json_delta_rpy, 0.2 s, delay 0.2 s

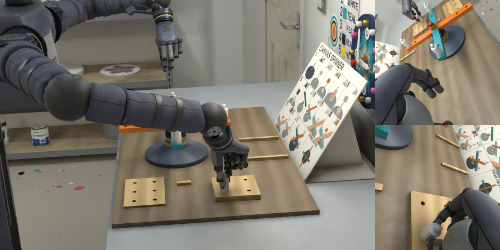R 551 -331 909, 0 0 -100, 49 87 0, 7, tips 15 32 124, 15 63 125, 6 44 68, -10 40 60, -21 40 54. L 431 271 1040, 0 1 -100, -19 98 1, 44, tips 15 -17 125, 23 -76 125, 6 -76 125, -10 -40 66, -22 -39 60. Base. Camera 408 -1687 1569, 4 93 -35, 100 -6 -4

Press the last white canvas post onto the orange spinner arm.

{"right": {"position": {"x": -3.8, "y": 0.6, "z": 19.7}, "rotation": {"roll": 0.0, "pitch": 0.0, "yaw": 1.5}, "grip": 0.00, "middle": {"middle_x": 0.1, "middle_y": 0.1, "middle_z": -1.9}, "little": {"little_x": -0.3, "little_y": 1.3, "little_z": -2.1}}, "left": {"grip": 0.47}}
